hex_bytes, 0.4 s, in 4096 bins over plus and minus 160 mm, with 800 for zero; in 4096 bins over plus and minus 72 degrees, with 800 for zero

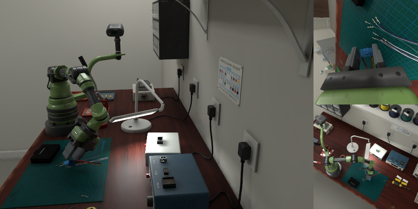R -312 484 876, -60 77 -22, 52 59 63, 33. Camera 543, 0 32 95, 100 2 0

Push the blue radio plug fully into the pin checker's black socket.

7B18907BB76B837CD7FEB
